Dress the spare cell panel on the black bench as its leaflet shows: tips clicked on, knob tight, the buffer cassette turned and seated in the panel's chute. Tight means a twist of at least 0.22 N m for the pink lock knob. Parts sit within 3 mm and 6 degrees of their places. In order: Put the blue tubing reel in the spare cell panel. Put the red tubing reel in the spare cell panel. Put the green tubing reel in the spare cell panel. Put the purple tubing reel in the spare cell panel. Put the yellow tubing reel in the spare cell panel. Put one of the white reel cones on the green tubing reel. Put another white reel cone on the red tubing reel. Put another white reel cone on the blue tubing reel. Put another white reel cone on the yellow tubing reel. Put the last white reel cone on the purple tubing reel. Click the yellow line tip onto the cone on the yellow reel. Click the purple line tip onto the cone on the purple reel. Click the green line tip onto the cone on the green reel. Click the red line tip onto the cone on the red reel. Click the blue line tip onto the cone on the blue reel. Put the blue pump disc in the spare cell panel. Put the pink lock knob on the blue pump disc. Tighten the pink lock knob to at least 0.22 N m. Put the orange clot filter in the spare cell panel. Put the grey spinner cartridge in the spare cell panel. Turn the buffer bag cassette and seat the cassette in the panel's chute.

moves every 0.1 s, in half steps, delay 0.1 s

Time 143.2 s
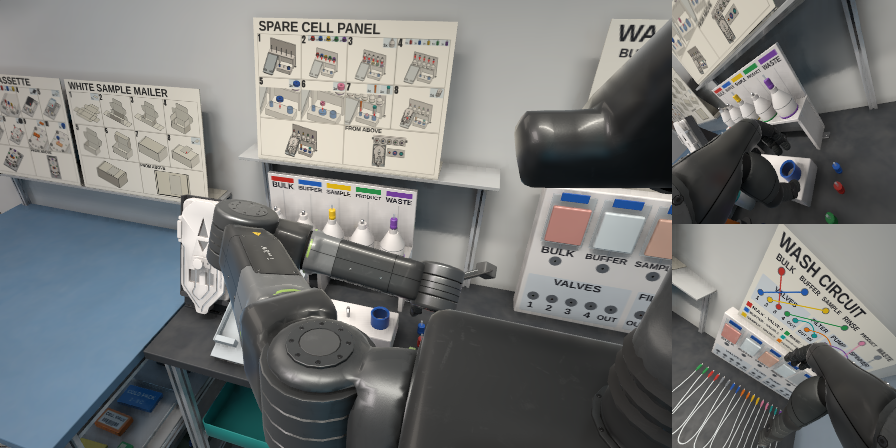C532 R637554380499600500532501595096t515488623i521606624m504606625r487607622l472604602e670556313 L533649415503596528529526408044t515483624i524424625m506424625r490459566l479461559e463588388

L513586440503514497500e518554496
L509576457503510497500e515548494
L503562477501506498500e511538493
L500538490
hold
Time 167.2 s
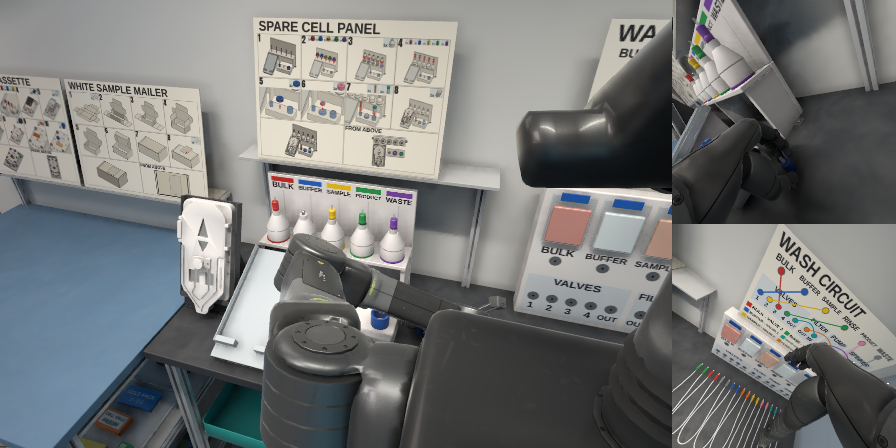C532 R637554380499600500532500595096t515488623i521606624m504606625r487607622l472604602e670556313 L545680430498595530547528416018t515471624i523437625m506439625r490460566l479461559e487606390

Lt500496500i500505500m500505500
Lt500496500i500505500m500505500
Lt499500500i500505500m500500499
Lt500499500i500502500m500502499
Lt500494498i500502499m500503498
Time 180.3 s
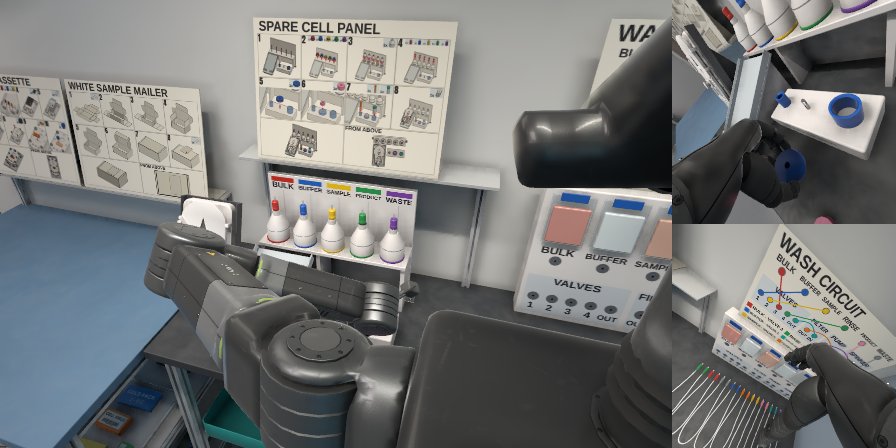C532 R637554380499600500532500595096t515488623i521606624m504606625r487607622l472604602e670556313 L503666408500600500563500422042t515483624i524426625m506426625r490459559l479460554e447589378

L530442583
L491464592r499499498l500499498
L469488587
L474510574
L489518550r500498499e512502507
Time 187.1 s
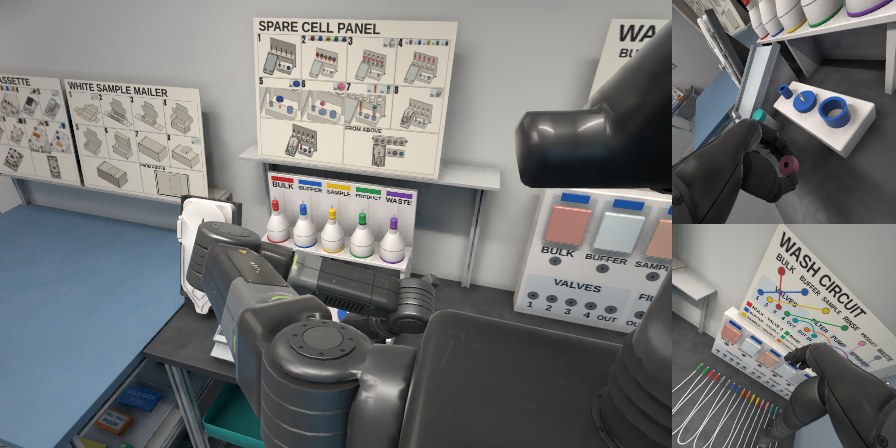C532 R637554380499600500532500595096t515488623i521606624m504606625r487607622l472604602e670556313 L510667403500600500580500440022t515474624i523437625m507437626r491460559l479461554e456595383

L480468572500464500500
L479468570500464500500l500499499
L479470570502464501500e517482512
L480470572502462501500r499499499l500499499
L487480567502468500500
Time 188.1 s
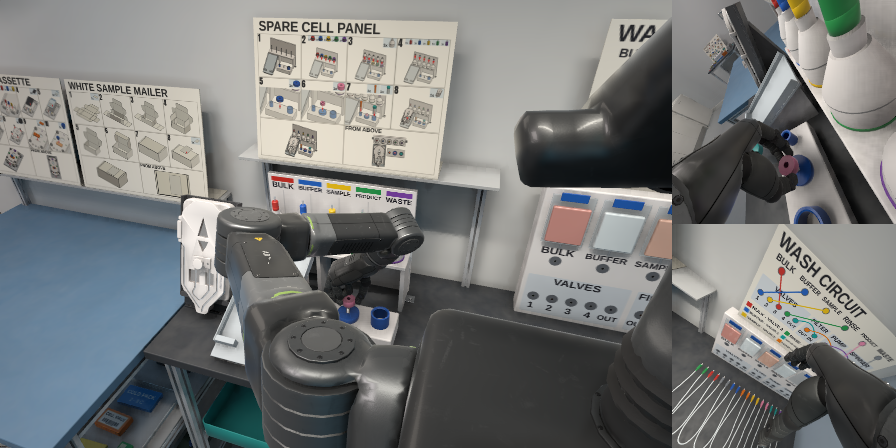C532 R637554380499600500532501595096t515488623i521606624m504606625r487607622l472604602e670556313 L504660433500600500598500481022t515474624i524437625m507437626r490457556l478459551e464592388

Lt500488497i499505498m499507497
Li499504499
L498502500501506504500t501488497
L498506500499514506500
L498510499499514504500
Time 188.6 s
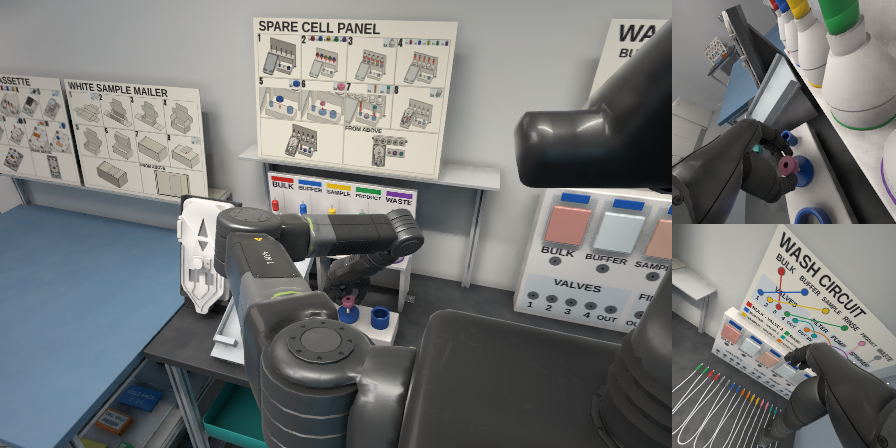C532 R637554380499600500532500595096t515488623i521606624m504606625r487607622l472604602e670556313 L503660433499600500598502479022t515474624i524437625m506437626r490457556l478459551e464592388

L500514498500508502500
L500516498
L500518498
hold
hold
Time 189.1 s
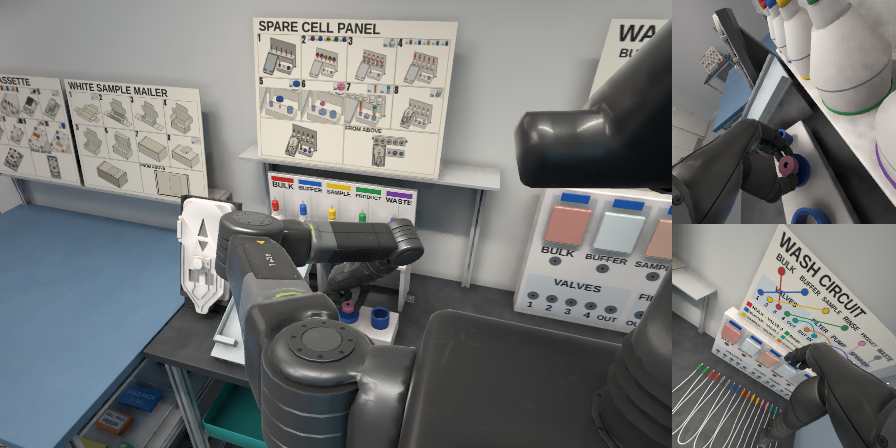C532 R637554380499600500532501595096t515488623i521606624m504606625r487607622l472604602e670556313 L503665433497600500596503473022t515474624i524437625m506437626r490457556l478459551e465593388

Lt501487497i499505498
hold
Li499505499
L498500499500508500500
L498500499498524500500
L498500499498550500500t500486497i499506498m500508497e471484490
L498500499498582500500t500484496i499507498
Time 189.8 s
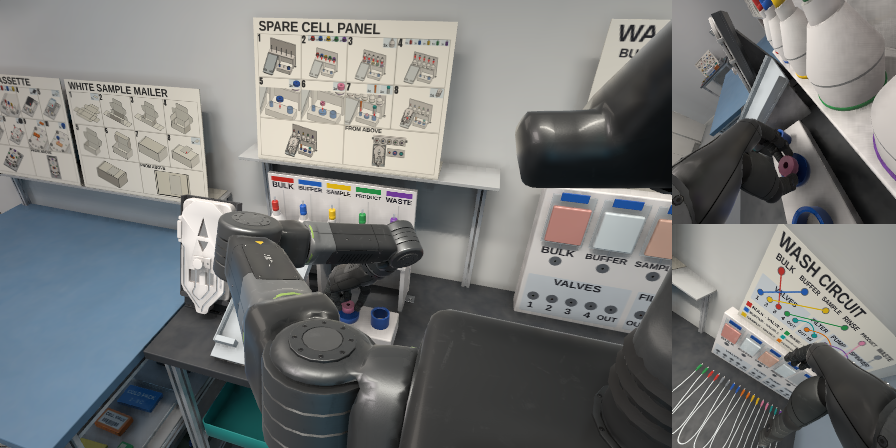C532 R637554380499600500532501595096t515488623i521606624m504606625r487607622l472604602e670556313 L503665433497600500594503467022t515474624i524437625m506437625r490457556l478459551e464593387

L498500499498604499500t500482495m500509496
L498500499498612499500m500508497e420474457
L498500499498616500500
L498500499496616501500
L497500497496614501500
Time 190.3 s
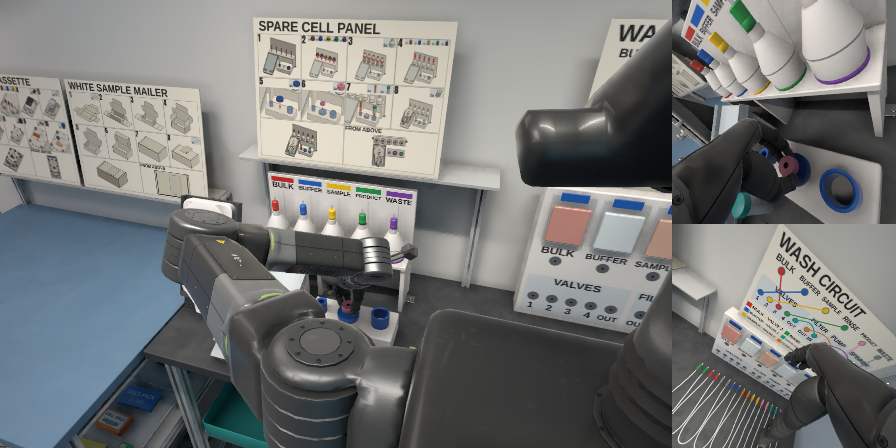C532 R637554380499600500532500595096t515488623i521606624m504606625r487607622l472604602e670556313 L503665433497600500529501404021t515474624i524438625m506438625r490457556l478459551e443586376

L497500497498610499500e446474455
L495500497498600499500
L495500497498580499500
L496500499498564499500e492478494
L496500499498556499500
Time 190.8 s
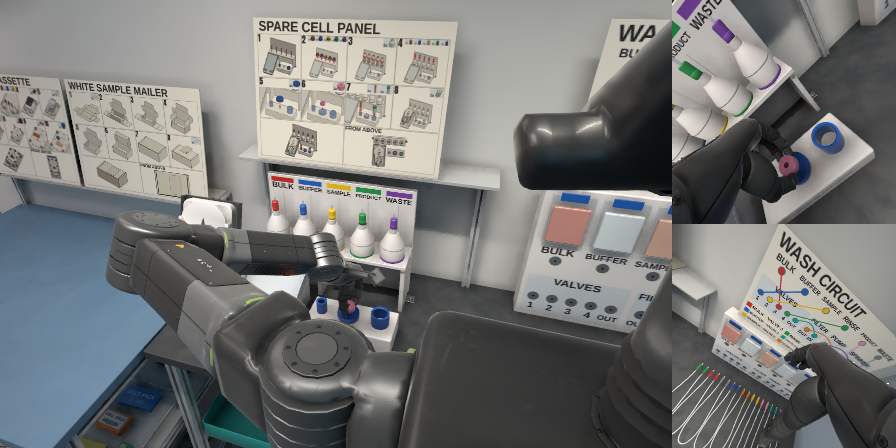C532 R637554380499600500532501595096t515488623i521606624m504606625r487607622l472604602e670556313 L503665433496600500454498411021t516473624i524437625m506437625r490457556l478459551e436582370

L496500499498554500500
L496500499498552500500
L496500499498552500500t498483495i499509497e502518501
L496500501498552500500
L496500499498554500500e504542501
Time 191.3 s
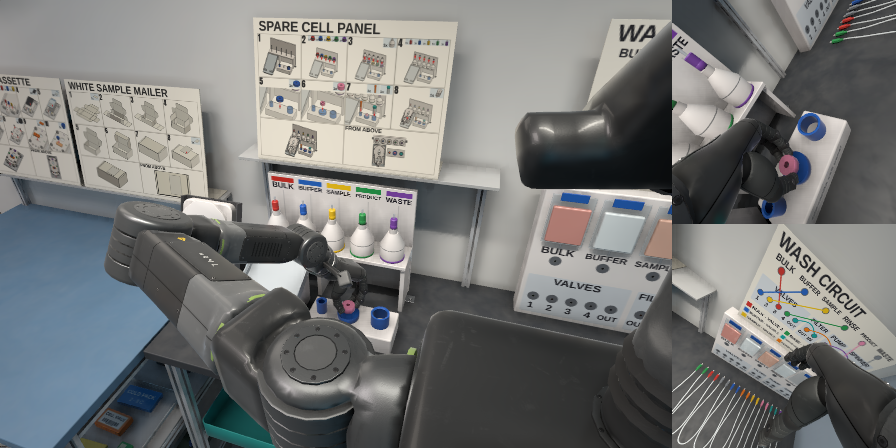C532 R637554380499600500532501595096t515488623i521606624m504606625r487607622l472604602e670556313 L503665433497600500419497441021t516473624i524437625m506437625r490457556l478459551e436580370

L496500501498568500500e514554507
L496500499498584499500
L496500499496598499500
L496500501496608499500
L496500501496610501500
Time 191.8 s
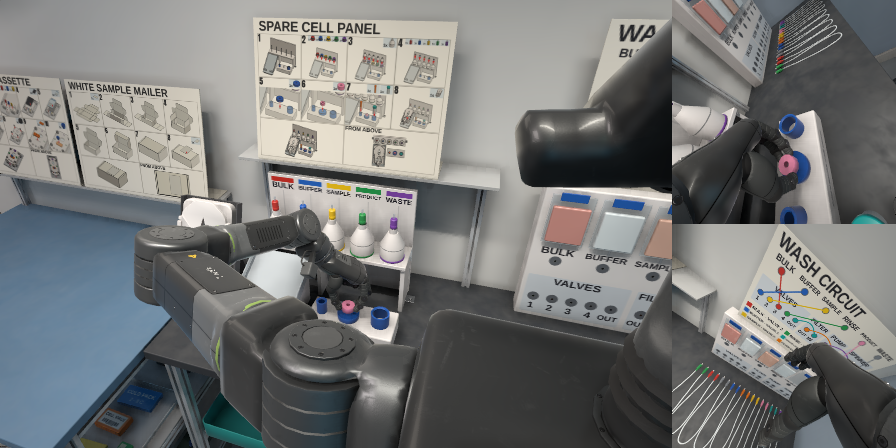C532 R637554380499600500532500595096t515488623i521606624m504606625r487607622l472604602e670556313 L503665432497600500401497510021t516473624i524436625m506436626r490457556l478459551e446592377

L496500501496604501500
L496498501496580501500
L496498501498542500500
Lt498485496m500510496
hold
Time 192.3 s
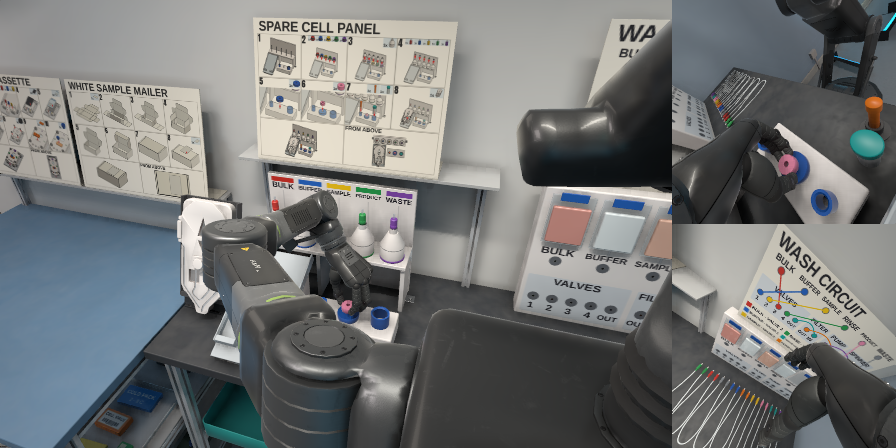C532 R637554380499600500532501595096t515488623i521606624m504606625r487607622l472604602e670556313 L503665432498600500426499567021t515473624i524436625m506436626r490457556l478459551e460595385

hold
L498500500500496500500t499488497i499507498m500508497
L496500501500492500500t500496499i499502499m500503499
L496502501501484498500t500501500i500499500m500499500
L496502501501470498500t500502500i500499500
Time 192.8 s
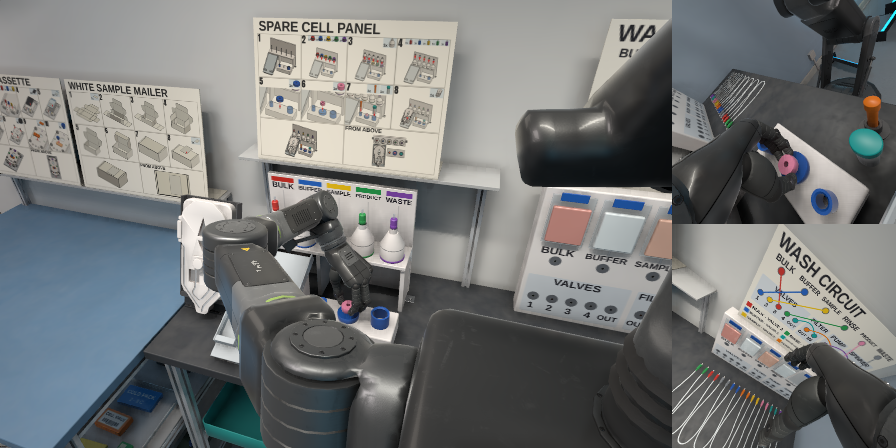C532 R637554380499600500532500595096t515488623i521606624m504606625r487607622l472604602e670556313 L503665432498600500425499566022t514473624i525436625m506435626r490457556l478459551e460595385

L498502499501438498500t501502500i500498500m500499500e439494467
L498500499502406500500t501503500i500498500m500499500
L498498499502386500500t500503500i500497500m500498500
L498496500501384498500t500501500m499499499e418474439
L500496498501400498500i499499500
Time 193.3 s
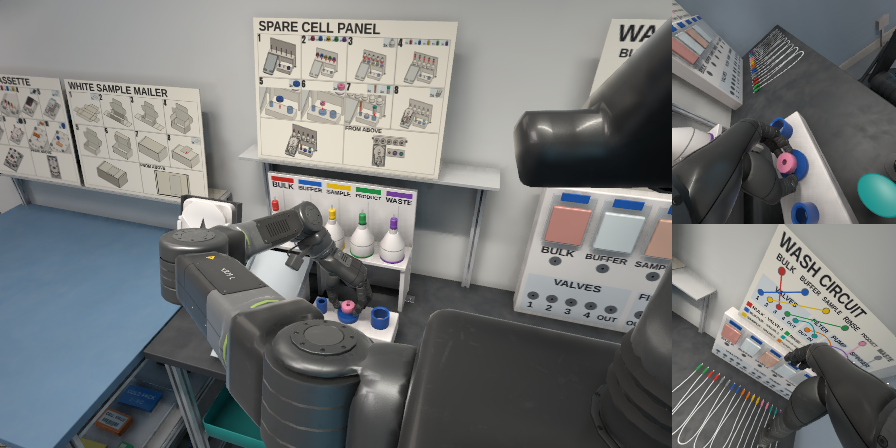C532 R637554380499600500532501595096t515488623i521606624m504606625r487607622l472604602e670556313 L503666433498600500401498514029t515476624i525431626m506431626r490457556l478459551e444593376

L501494498501416498500e460464468
L504496499501428498500
L502496500501434498500i499501499
L501498498500440498500i500500499m501499500r500500501l500500501
L503496495500442500500r500501504l500500503
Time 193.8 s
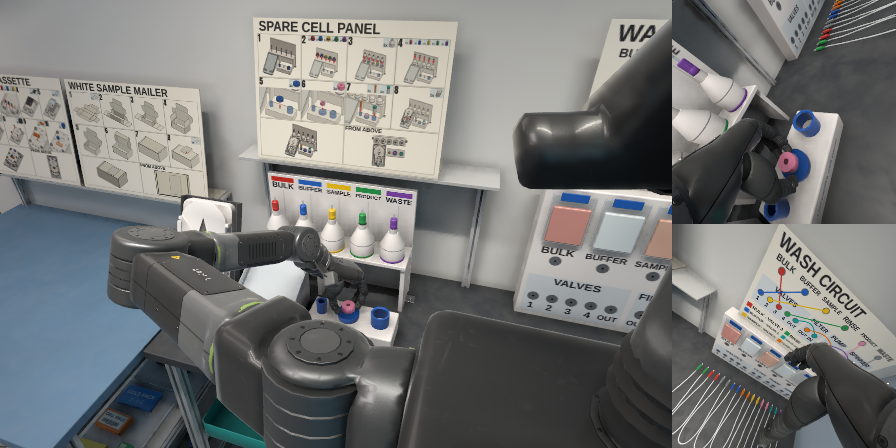C532 R637554380499600500532501595096t515488623i521606624m504606625r487607622l472604602e670556313 L502666433499600500416499445030t515476624i524431625m506431625r490457556l478459551e435586368

L501496498500444500500i500499500l500501503
L501498498500440500500i500500501r500502506l501502505e500500500
L502498500502434500500r500500504l501501503
L502496500502428501500r500500504l500500503
L500496500502420501500r500500502l500500502
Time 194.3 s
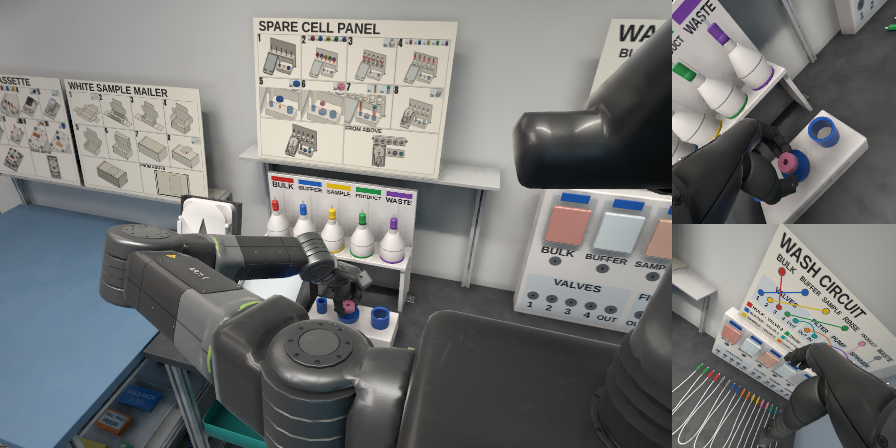C532 R637554380499600500532500595096t515488623i521606624m504606625r487607622l472604602e670556313 L503666432499600499453499412031t515476624i524430626m506430625r490459562l478460556e434586367

L500496500502404500500r500500502e536522533
L502498500502390500500
L502496500502382500500r500500502l501500501e573526557
L502498500500382502500
L500498500499380502500r500501501e589526555
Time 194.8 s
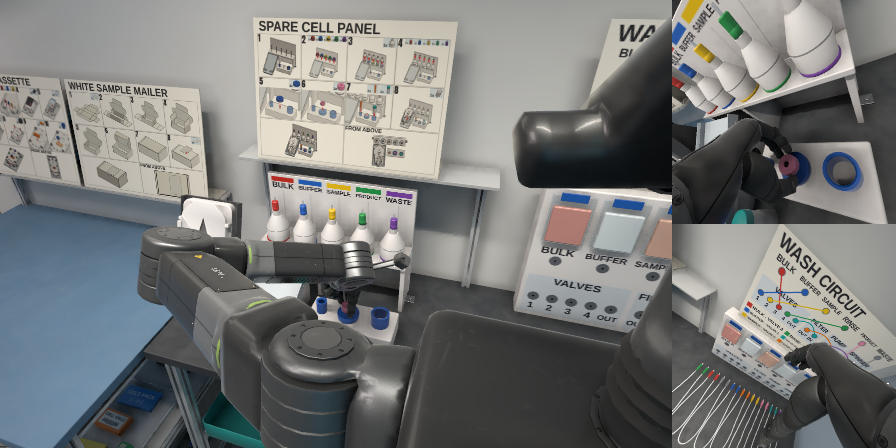C532 R637554380500600500532500595096t515488623i521606624m504606625r487607622l472604602e670556313 L503665433500600500534500406031t515476624i524430626m507430625r490459565l478460558e444591375

L501500498499384502500l500501501
L501498498500390500500
L501498496498408500500t501499501e566522526
L499498496498446500500
Lt501500500
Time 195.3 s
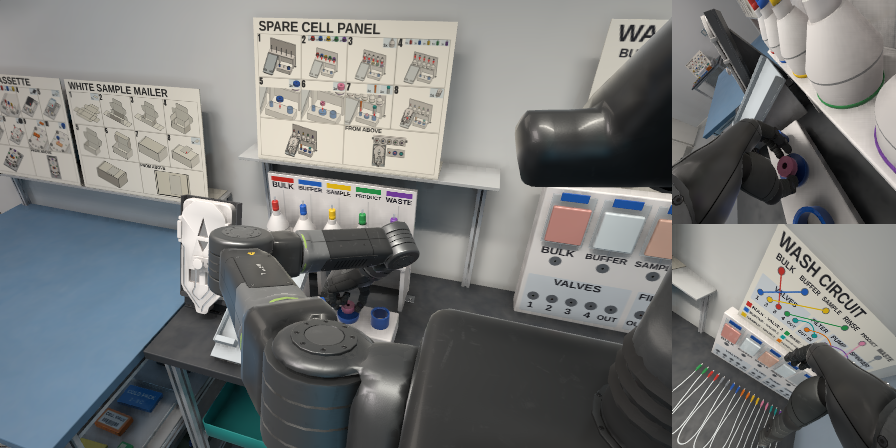C532 R637554380499600500532501595096t515488623i521606624m504606625r487607622l472604602e670556313 L503665433500600500596500473031t514476624i524430626m507430625r490460566l478461560e463598385

hold
hold
Lt500498500i500502500m500501500
L501498498t500495500i500506500m500505500
L501498498500502500500
